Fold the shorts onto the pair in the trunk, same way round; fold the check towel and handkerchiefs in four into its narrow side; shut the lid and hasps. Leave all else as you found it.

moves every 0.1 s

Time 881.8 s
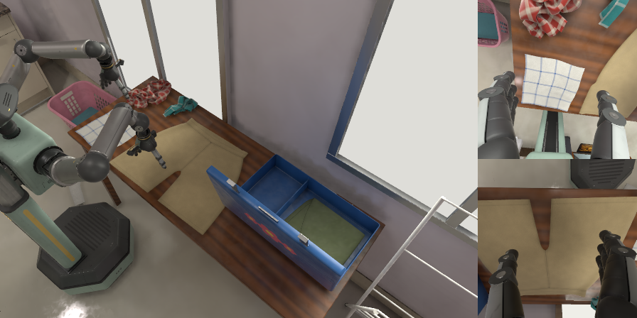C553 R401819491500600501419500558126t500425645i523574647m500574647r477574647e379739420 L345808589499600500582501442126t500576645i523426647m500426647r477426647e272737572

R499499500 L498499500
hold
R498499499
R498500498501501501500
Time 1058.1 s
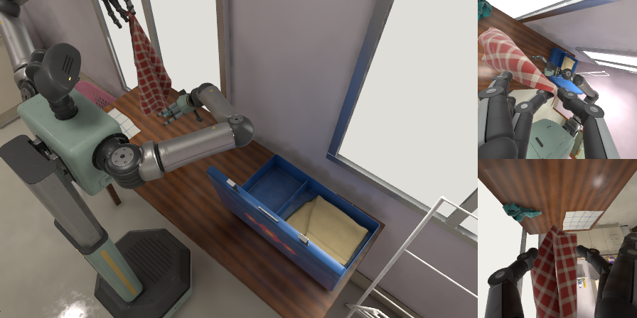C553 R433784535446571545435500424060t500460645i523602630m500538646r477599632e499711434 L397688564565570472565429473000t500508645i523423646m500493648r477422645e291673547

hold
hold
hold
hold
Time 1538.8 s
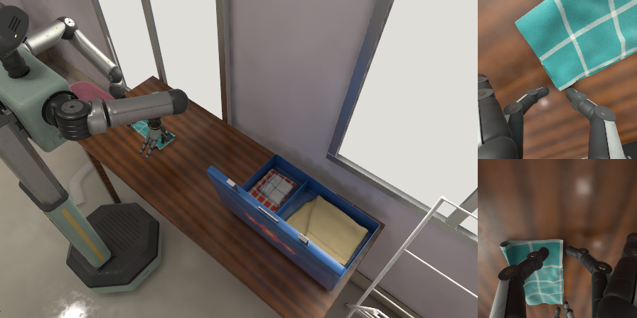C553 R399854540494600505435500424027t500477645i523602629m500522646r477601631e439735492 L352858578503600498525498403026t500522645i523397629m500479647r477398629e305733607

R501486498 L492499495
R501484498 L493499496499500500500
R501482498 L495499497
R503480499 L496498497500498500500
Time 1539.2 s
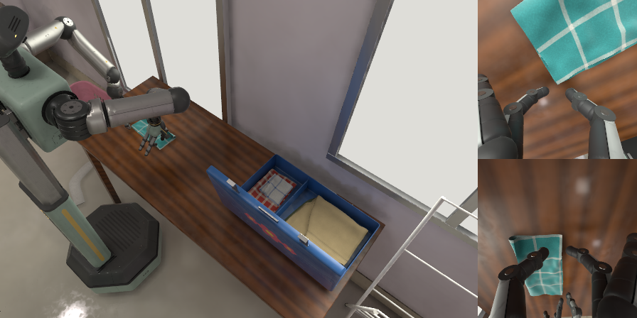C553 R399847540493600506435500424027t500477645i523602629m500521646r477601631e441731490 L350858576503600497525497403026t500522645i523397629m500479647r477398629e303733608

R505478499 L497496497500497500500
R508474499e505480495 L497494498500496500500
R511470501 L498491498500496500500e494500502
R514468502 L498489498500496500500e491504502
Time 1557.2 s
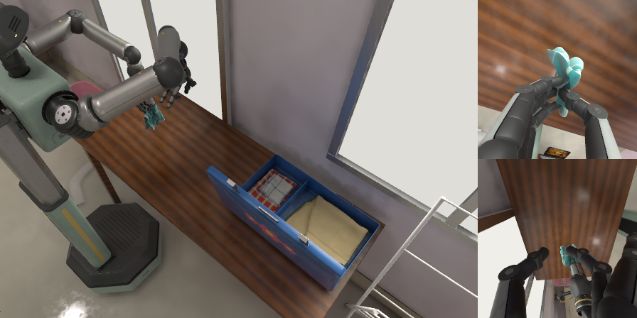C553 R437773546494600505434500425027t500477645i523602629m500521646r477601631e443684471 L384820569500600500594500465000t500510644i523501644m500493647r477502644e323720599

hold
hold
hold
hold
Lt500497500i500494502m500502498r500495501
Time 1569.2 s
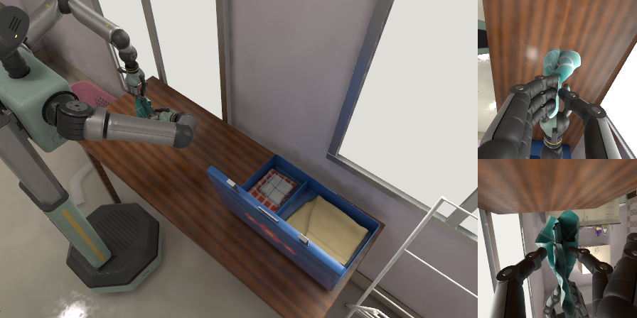C553 R394824564421531552445500417031t500475645i523602629m500523646r477600631e444749463 L381798570500600499554500584000t500510645i523492647m500492647r477492647e319696599

Rt500505500m500495500
Rt500505500m500495500
Rt500505500m500495500
Rt500505500m500495500
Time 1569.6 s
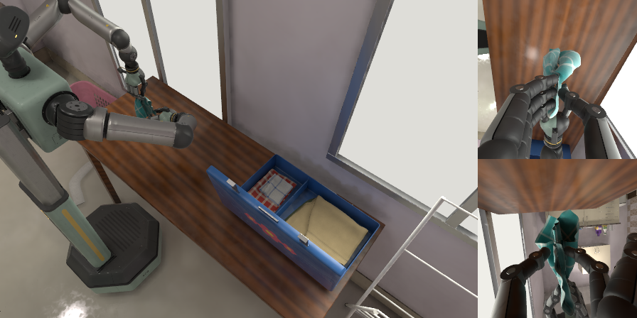C553 R394824564421531552445500417018t500481645i523602629m500517647r477600631e444749463 L381798570500600499554500584000t500510645i523492647m500492647r477492647e319696599

Rt500505500m500495500
Rt500505500m500495500
Rt500505500m500495500
Rt500504500m500495500
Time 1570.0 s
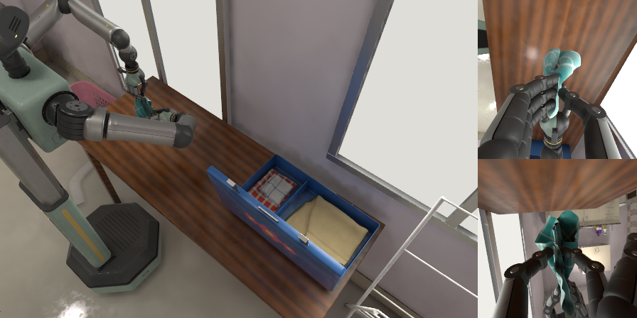C553 R394824564421531552445500417007t500486645i523602629m500511647r477600631e444749463 L381798570500600499554500584000t500510645i523492647m500492647r477492647e319696599

Rt500504500m500495500
Rt500504500m500495500
Rt500504500m500495500
Rt500505500m500495500
Rt500505500m500494500
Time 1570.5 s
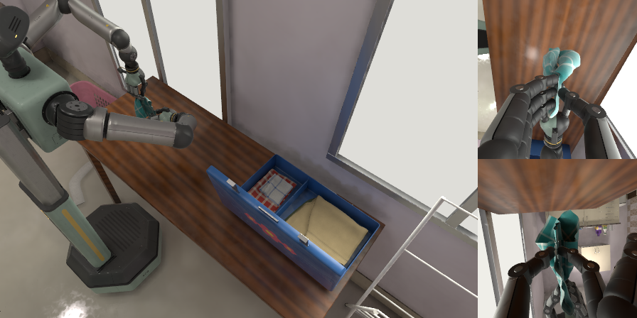C553 R394824564421531552445500417000t500489646i523602629m500507648r477600631e444749463 L381798570500600499554500584000t500510645i523492647m500492647r477492647e319696599

Rt500506500m500493499
Rt500503499m500495498
Rt500509496i500498502m500486493r500501499
Rt500514493i500494505m500479489r500498502
Rt500517492m500474486r500494505
Ri500494505r500493506
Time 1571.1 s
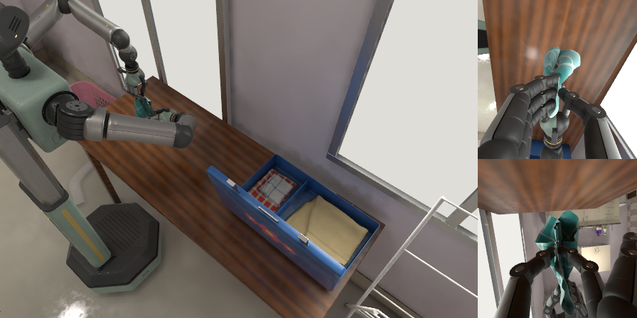C553 R394824564421531552445500417000t500490646i523599632m500507648r477599633e444749463 L381798570500600499554500584000t500510645i523492647m500492647r477492647e319696599

Ri500494505m500475487r500493505
Ri500494505r500494504
Ri500493505r500495503
Rr500494504
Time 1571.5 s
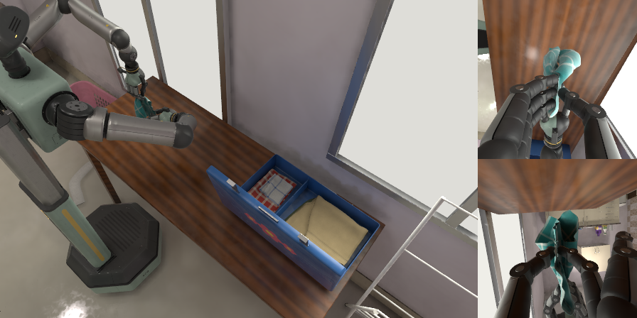C553 R394824564421531552445500417000t500490646i523592638m500507648r477590639e444749463 L381798570500600499554500584000t500510645i523492647m500492647r477492647e319696599

Rr500494504
Ri500498501r500495503
Ri500498501r500498501
Ri500497501
Ri500496502r500499500
Ri500496502
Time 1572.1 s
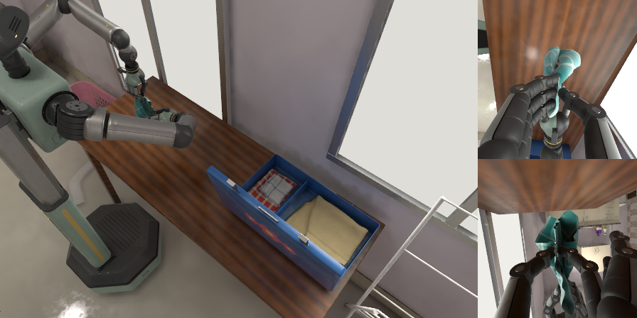C553 R394824564421531552445500417000t500490646i523585642m500507648r477583643e444749463 L381798570500600499554500584000t500510645i523492647m500492647r477492647e319696599

Ri500495503r500498501
Ri500495502r500497501
Rr500496502
Ri500498501
Ri500498501r500497501
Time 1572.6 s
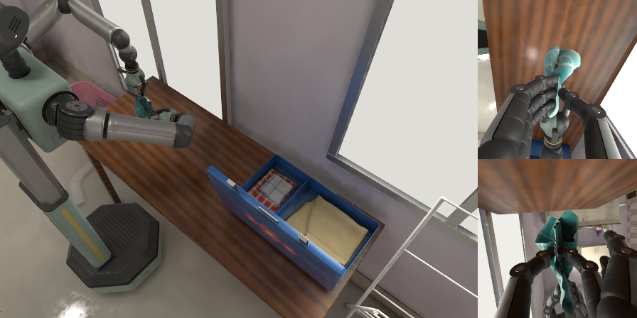C553 R394824564421531552445500417000t500490646i523579645m500507648r477578645e444749463 L381798570500600499554500584000t500510645i523492647m500492647r477492647e319696599

hold
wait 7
R500498499 L498499500500500499500
R501496497499500499500 L498499500499500498500
R503494496499500498500 L499499500499501498500
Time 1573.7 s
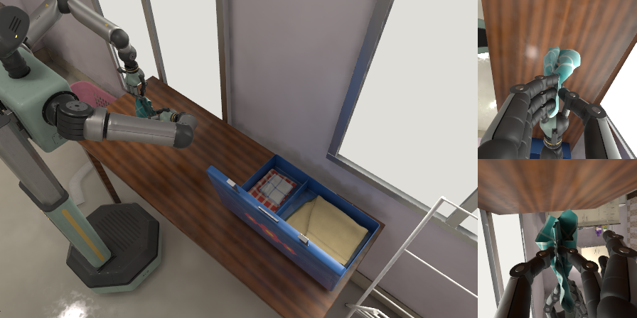C553 R395823563421532552445499417000t500490646i523578645m500507648r477577645e445748462 L381798570502600499554500584000t500510645i523492647m500492647r477492647e318697600

R504493496499501497500 L498499500498501497500
R505491495498501496500e505487497 L498499500497501496500
R506489494497500495500e506483498 L498499499497501495500
R507488494496501495500e506482496 L498499500497501495500
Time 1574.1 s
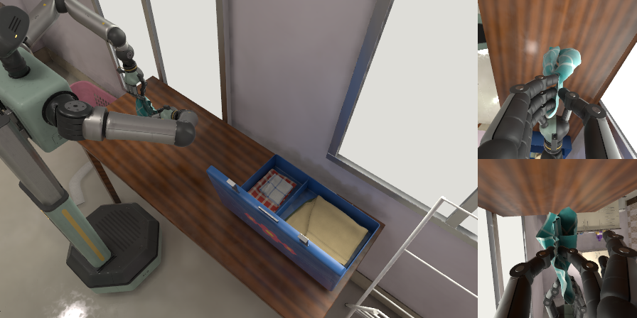C553 R398819561424539552444500417000t500490646i523578645m500507648r477577645e447743460 L381798570508600495555500583000t500510645i523492647m500492647r477492647e314698603

R507487493496501495500e505483492 L498499500496501494500
R507485493496501494500 L499499500496501494500
R506484494496501494500 L498499500496501494500
R505485494496501494500 L498499500496501493500
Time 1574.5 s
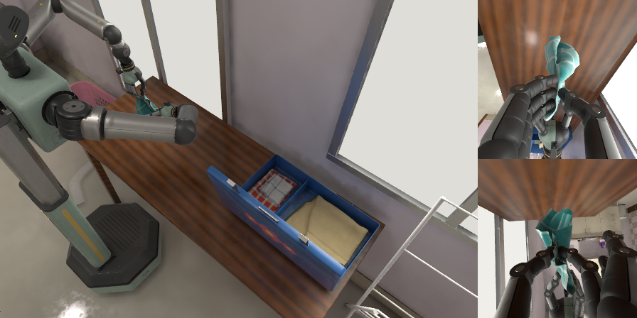C553 R402813558429548551442500419000t500490646i523578645m500507648r477577645e450735456 L381798570517598488557500582000t500510645i523492647m500492647r477492647e307700606

R503485495496500494500 L499499500496501493500
R501484497496500494500 L498500500496501494500
R501484498496501494500 L498500501496501494500
R500484499495501493500 L499500500496501494500
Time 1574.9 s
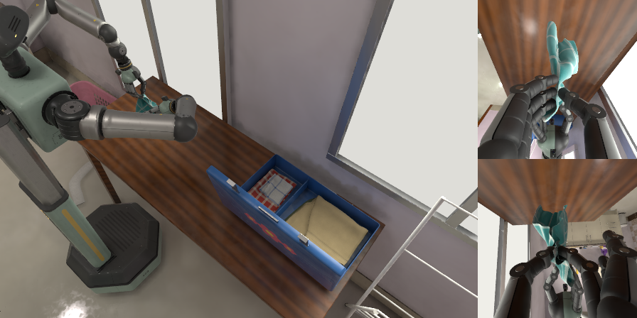C553 R403808557433556549441500419000t500490646i523578645m500507648r477577645e451728453 L381798570524595483558500582000t500510645i523492647m500492647r477492647e299703610

R498483499494501492500 L499500499495501494500
R497482499494501491500 L498499500495501494500
R498482499494501491500 L498499500496501493500
R498483500493501492500 L499499500496501493500
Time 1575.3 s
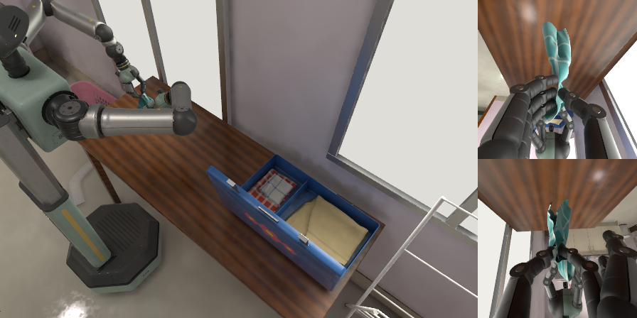C553 R403800557443570544439500421000t500490646i523578645m500507648r477577645e451720454 L381798569534591475559500581000t500510645i523492647m500492647r477492647e292707612

R498483500493501492500 L499500500495501494500
R498482499494501492500e500479511 L499500499495501494500
R497482499494501492500 L499500499496501494500
R497483499494501492500 L499499500497500494500
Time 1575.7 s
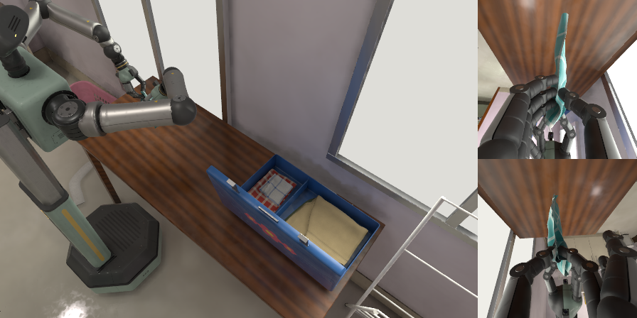C553 R403793556452579538438500422000t500490646i523578645m500507648r477577645e451712458 L382798569540586469560500580000t500510645i523492647m500492647r477492647e285711614

R498485499495501493500 L499499500497500495500
R498488499496500495500 L499499500497501496500
R499490499496500496500 L499500499497501497500
R499492499497501496500 L500500499498500498500
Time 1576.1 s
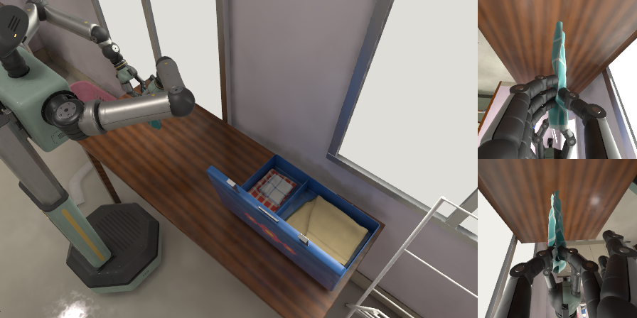C553 R402788556460585533437500422000t500490646i523578645m500507648r477577645e450706462 L382798569546582465561500579000t500510645i523492647m500492647r477492647e280714614

R499494499 L500500499499500498500
R499496499499500499500 L499499499
hold
hold
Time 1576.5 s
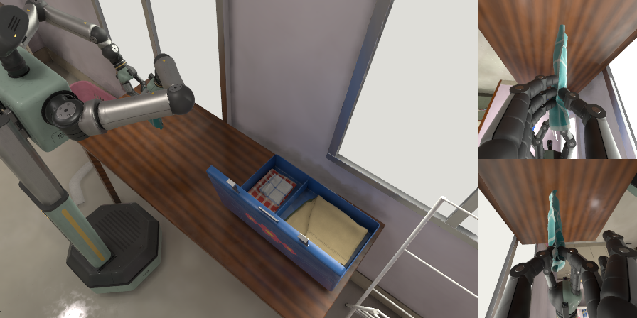C553 R402787556461586532437500423000t500490646i523578645m500507648r477577645e450705463 L382798569547581464561500579000t500510645i523492647m500492647r477492647e279715614

hold
hold
hold
R499500499
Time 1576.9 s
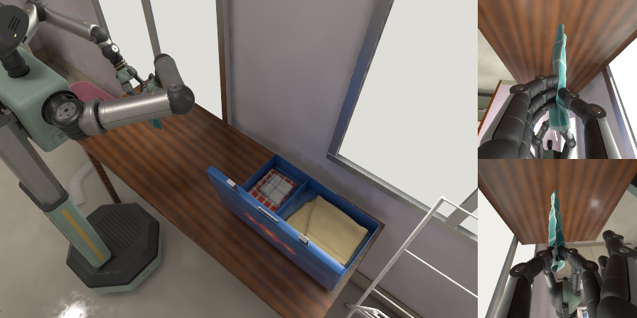C553 R402787556461586532437500423000t500490646i523578645m500507648r477577645e450705463 L382798569547581464561500579000t500510645i523492647m500492647r477492647e279715614

hold
hold
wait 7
R499499499 Lt500501500i500498500m500498499r500498500
Lt500505500i500495500m500494499r500495500
